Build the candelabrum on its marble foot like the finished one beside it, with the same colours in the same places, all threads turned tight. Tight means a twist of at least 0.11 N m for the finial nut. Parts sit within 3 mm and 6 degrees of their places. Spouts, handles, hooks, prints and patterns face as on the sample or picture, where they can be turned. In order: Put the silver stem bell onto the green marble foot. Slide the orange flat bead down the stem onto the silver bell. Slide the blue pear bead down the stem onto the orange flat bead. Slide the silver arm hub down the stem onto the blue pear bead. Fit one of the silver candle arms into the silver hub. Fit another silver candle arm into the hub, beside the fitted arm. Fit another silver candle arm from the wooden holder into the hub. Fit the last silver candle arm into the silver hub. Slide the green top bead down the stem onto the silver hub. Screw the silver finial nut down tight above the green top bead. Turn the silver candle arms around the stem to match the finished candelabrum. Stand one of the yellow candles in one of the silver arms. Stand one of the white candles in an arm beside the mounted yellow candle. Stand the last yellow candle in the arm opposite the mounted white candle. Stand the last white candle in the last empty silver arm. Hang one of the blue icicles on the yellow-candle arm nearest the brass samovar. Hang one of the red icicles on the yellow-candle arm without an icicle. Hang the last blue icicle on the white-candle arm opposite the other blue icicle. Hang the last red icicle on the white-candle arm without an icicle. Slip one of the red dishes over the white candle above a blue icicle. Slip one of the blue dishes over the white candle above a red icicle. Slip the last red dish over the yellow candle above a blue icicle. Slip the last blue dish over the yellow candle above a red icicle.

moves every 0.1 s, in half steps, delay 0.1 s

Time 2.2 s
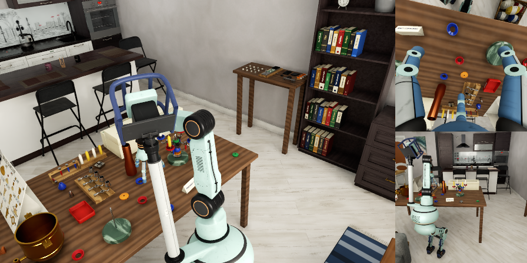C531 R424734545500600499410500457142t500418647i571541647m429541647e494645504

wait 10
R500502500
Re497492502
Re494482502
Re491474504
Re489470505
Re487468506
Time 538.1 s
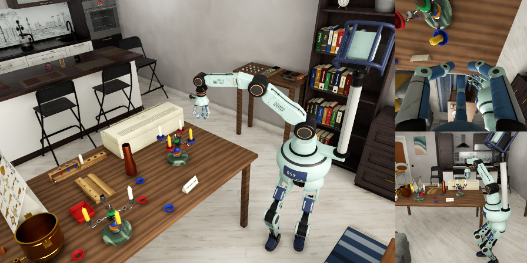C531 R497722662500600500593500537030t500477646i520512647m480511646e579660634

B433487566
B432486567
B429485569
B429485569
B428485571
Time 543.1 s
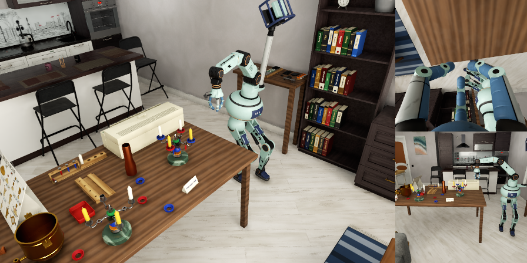C531 R523722691500600500487500599030t500477647i520512647m480511646e571660764

B432505546
B430505547
B429505548
B428505549
B426505549
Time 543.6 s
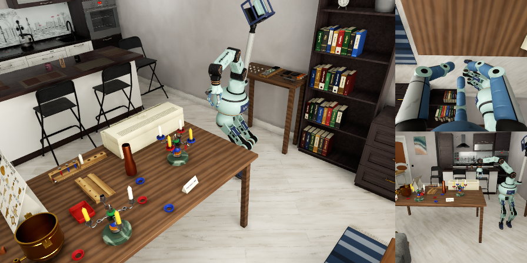C531 R522721709500600500468500595030t500477647i520512647m480511646e553660791

B424506551
B425506551
B424505552
B424505551
B423505551
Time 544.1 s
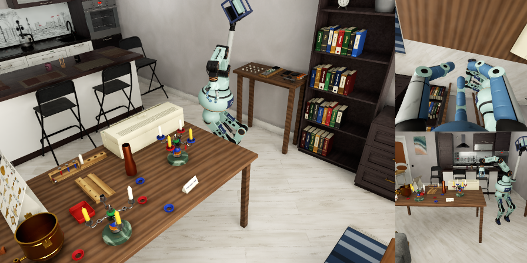C531 R519721724500600500452500588030t500477646i520512647m480511646e538660809

B423506551
B424506551
B425505551
B426505550
B426505550
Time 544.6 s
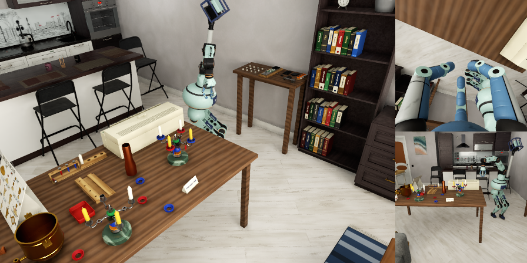C531 R512721740500600499436500577030t500477647i520512647m480511646e514660827

B428505549
B429505548
B431505546
B433505545
B435505544
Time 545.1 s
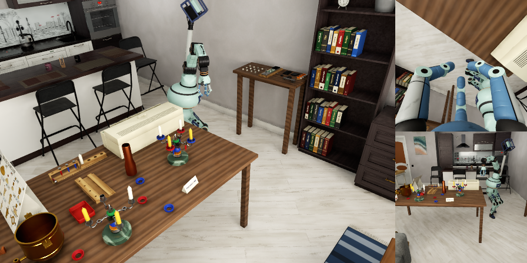C531 R503721754500600500423500564030t500477647i520512647m480511646e489660839

B436505544
B438505542
B441505539
B444505538
B446505537
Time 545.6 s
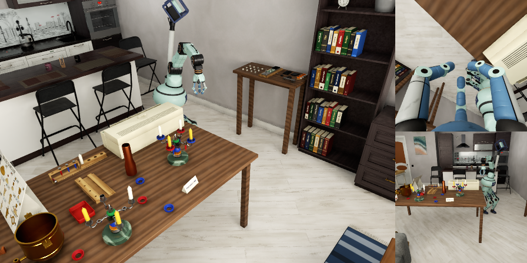C531 R493721764500600500414500551030t500477647i520512647m480511646e465660846

B448504535
B451504532
B454504531
B458504529
B461504527
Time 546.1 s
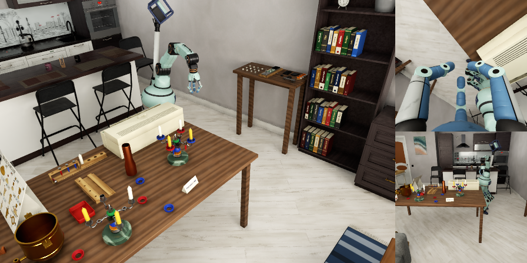C531 R484721771500600500408500539030t500477646i520512647m480511646e446660849

B464504524
B467503522
B471503519
B475502517
B479502515
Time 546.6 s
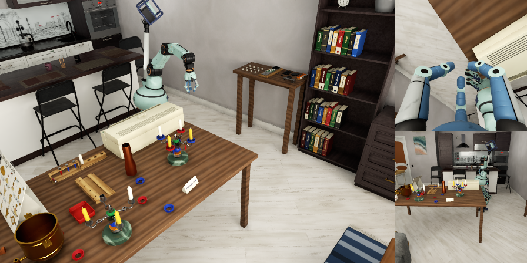C531 R477721775500600500405500531030t500477646i520512647m480511646e432660850

B482502512
B486502509
B490501507
B494501505
B497500502
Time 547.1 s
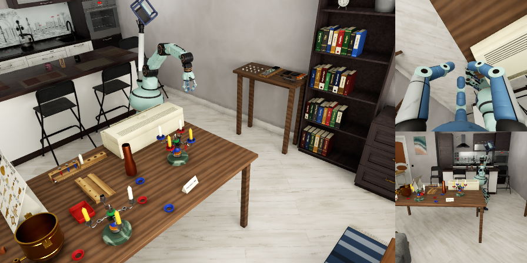C531 R474721777500600500404500527030t500477646i520512647m480511646e426660850

hold
hold
hold
hold
hold
B499500500
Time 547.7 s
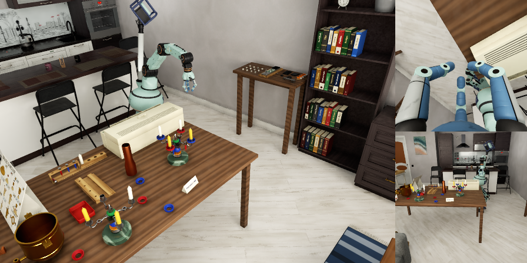C531 R474722777500600500404500526030t500477646i520512647m480511646e425660849

B495499500
B488497500
B480494501
B473493501
B467491501
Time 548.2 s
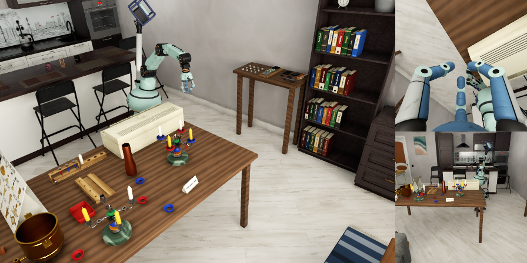C531 R469722774500600500403500526030t500477647i520512647m480511646e421660847

B462490501
B456488502
B450487502
B445486502
B442485502
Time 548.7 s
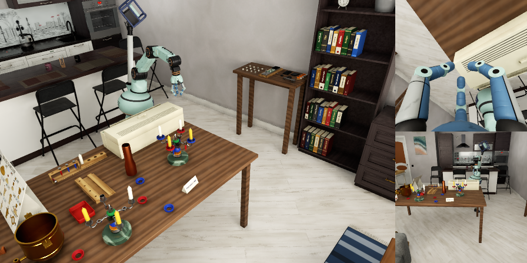C531 R450722761500600500403500526030t500477647i520512647m480511646e403660834

B439484502
B436483502
B433482502
B431482503
B430482503
